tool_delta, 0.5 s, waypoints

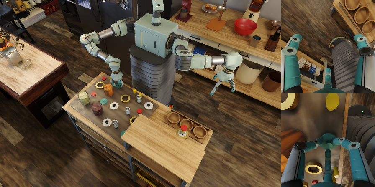R -203 1183 1026, 0 100 0, 94 0 35, 33, tips 0 -25 146, 21 12 147, -21 12 147. L 501 940 785, 0 100 0, -77 0 -64, 142, tips 0 82 147, 71 -41 147, -71 -41 147. Base. Camera 1221, -1 79 62, 100 1 0

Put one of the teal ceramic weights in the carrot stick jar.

R500500500500500501485t500507500i493496500m507496500 L501500500 B500500500
